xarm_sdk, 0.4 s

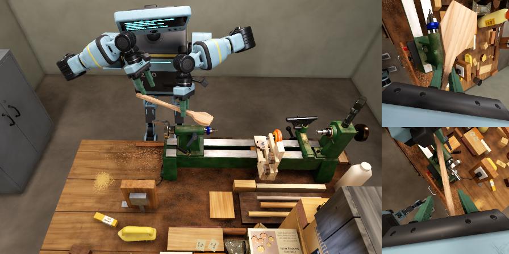R 435 8 434, 30 35 -89, 90 -41 14, 60. L 528 170 374, 45 2 -89, 83 -38 41, 17. Camera 1287 202 1154, -66 0 -75, -1 100 1
right.set_servo_cartesian([435.2, 8.2, 434.0, 170.9, -25.8, 69.7])
right.set_gripper_position(464)
left.set_servo_cartesian([527.9, 169.9, 374.4, 155.2, -10.9, 70.1])
left.set_gripper_position(130)

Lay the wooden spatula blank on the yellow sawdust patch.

right.set_servo_cartesian([435.1, 8.2, 434.1, 170.9, -25.8, 69.7])
left.set_servo_cartesian([527.9, 171.1, 373.3, 155.2, -10.9, 70.1])
left.set_gripper_position(0)
